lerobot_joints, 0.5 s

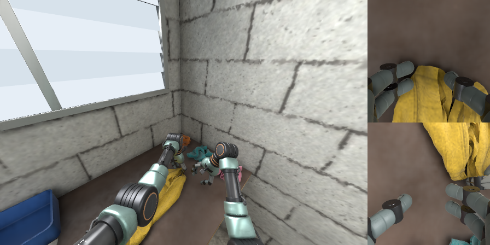R joints 31 -10 93 16 -112 -32, 576 -79 68, 15 42 -89, 68 61 41, 40, tips 0 -29 145, 12 28 146, -12 28 147. L joints 59 -19 35 -7 -89 61, 677 28 18, 10 -7 -99, -70 -71 -2, 36, tips 0 27 145, 12 -26 146, -12 -26 146. Torso joints 671. Base. Head 0 28. Camera 145 0 621, 88 0 -47, 0 -100 0
{"right_j1.pos": 31.2, "right_j2.pos": -10.4, "right_j3.pos": 93.0, "right_j4.pos": 16.5, "right_j5.pos": -112.1, "right_j6.pos": -32.5, "right_grip.pos": 31, "right_thumb_x.pos": 0.0, "right_thumb_y.pos": -28.9, "right_thumb_z.pos": 145.5, "right_index_x.pos": 11.5, "right_index_y.pos": 28.0, "right_index_z.pos": 146.2, "right_middle_x.pos": -11.5, "right_middle_y.pos": 27.6, "right_middle_z.pos": 146.6, "left_j1.pos": 59.2, "left_j2.pos": -18.8, "left_j3.pos": 35.0, "left_j4.pos": -7.2, "left_j5.pos": -88.6, "left_j6.pos": 60.7, "left_grip.pos": 28, "left_thumb_x.pos": 0.0, "left_thumb_y.pos": 27.0, "left_thumb_z.pos": 145.2, "left_index_x.pos": 11.5, "left_index_y.pos": -25.6, "left_index_z.pos": 146.2, "left_middle_x.pos": -11.5, "left_middle_y.pos": -25.8, "left_middle_z.pos": 146.1, "t1.pos": 671.5, "forward.pos": 0.0, "left.pos": 0.0, "turn_left.pos": 0.0, "pan.pos": 0.0, "tilt.pos": 27.9}

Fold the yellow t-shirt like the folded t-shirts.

{"right_j1.pos": 31.2, "right_j2.pos": -10.4, "right_j3.pos": 93.0, "right_j4.pos": 16.5, "right_j5.pos": -112.1, "right_j6.pos": -32.4, "right_grip.pos": 32, "right_thumb_x.pos": 0.0, "right_thumb_y.pos": -29.6, "right_thumb_z.pos": 145.9, "right_index_x.pos": 11.5, "right_index_y.pos": 27.3, "right_index_z.pos": 146.7, "right_middle_x.pos": -11.5, "right_middle_y.pos": 27.8, "right_middle_z.pos": 147.2, "left_j1.pos": 59.3, "left_j2.pos": -18.8, "left_j3.pos": 34.3, "left_j4.pos": -6.9, "left_j5.pos": -88.2, "left_j6.pos": 60.7, "left_grip.pos": 6, "left_thumb_x.pos": 0.0, "left_thumb_y.pos": 10.0, "left_thumb_z.pos": 140.4, "left_index_x.pos": 11.5, "left_index_y.pos": -12.5, "left_index_z.pos": 143.4, "left_middle_x.pos": -11.5, "left_middle_y.pos": -12.5, "left_middle_z.pos": 143.2, "t1.pos": 671.3, "forward.pos": 0.0, "left.pos": -0.1, "turn_left.pos": 0.0, "pan.pos": 0.0, "tilt.pos": 28.1}
